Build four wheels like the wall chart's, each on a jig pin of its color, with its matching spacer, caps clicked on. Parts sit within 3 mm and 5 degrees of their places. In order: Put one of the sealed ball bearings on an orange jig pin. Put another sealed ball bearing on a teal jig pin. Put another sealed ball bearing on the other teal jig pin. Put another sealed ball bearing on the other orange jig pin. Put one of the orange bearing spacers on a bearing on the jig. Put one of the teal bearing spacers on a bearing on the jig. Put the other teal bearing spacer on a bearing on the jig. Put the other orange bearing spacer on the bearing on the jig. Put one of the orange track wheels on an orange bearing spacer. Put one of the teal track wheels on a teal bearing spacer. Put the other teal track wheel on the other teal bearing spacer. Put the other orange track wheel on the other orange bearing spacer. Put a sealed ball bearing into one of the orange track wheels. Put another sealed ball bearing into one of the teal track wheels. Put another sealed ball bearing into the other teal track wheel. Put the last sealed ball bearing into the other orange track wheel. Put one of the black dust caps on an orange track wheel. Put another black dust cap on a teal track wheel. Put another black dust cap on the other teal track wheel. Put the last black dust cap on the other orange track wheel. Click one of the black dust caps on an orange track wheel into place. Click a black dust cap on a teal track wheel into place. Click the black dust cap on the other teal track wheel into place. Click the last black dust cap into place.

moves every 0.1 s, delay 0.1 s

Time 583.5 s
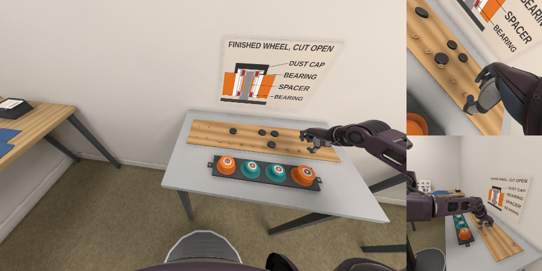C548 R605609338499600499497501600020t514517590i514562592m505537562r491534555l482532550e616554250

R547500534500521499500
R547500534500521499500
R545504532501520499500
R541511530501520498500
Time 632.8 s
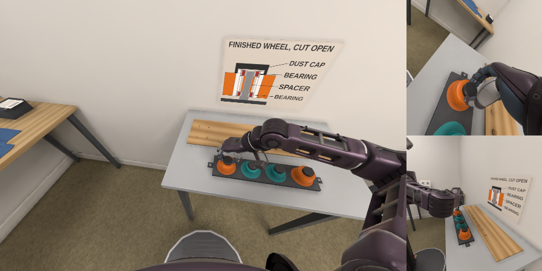C548 R522608319500600499410501543030t513518604i520561605m505560605r491535547l482535542e603562280

Rt500496500i500504500m500505500
Rt500494500i500507500m500507500r500500501l500500501
Rr500499505l501498504
Rr500499504l500499503
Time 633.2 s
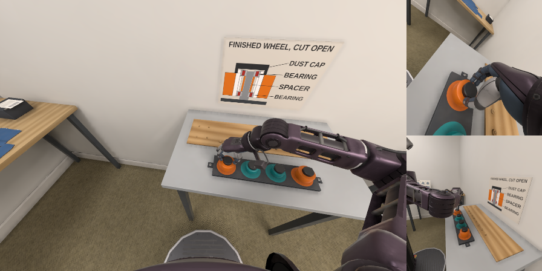C548 R522608319500600499410501543039t513514604i520565605m505565605r491535547l481535543e603562280

Rl501499505
R499498499r500498503
R499494499l501499503
R499491499r500499502
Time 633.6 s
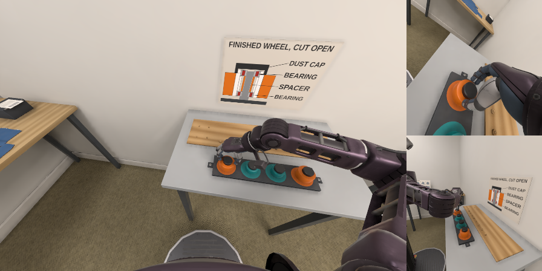C548 R522608318500600499410501543045t513510604i520568605m505568605r492534552l482533548e603562280

R499490500r500500501l500500501
R499493500r500501501
R499496500
Rr500501501
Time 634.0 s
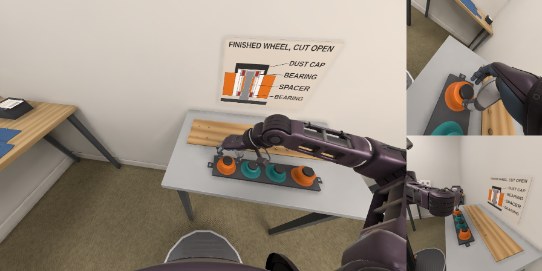C548 R522604319500600500410501543045t513510604i520568605m505568605r492533554l482533550e603561280

hold
Rr500500501
Rt500507500i500494500m500494500
Rt500513500i500488500m500488500
Ri500488500m500488500
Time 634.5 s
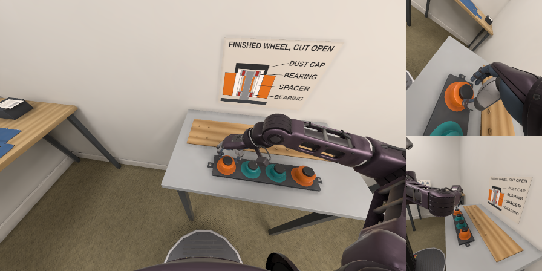C548 R522604319500600499410501543038t513514604i520565605m505565605r492533555l482533550e603561280

Rt500510500m500493500
Rt500503500i499498500m500499500
Rt500501500i500497500m500497500
Rt500500499i500498500m500498500
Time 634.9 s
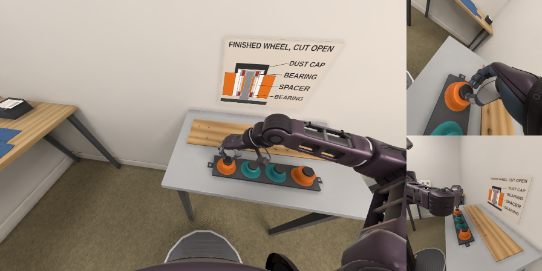C548 R522604319500600499410501543019t513524604i520555605m505556605r492533555l482533550e603561280

Rt500506499i499496499m500496499r500501499l500500499
Rt500501500i500499500m500499500r500501500l500500501
Rt500504499i500498499m500498499r500500499l500500499
R499500499t500499500i500501500m500500501r500500501l500500501
R498502499t500503499i500498499m500498499r500500499l500500499
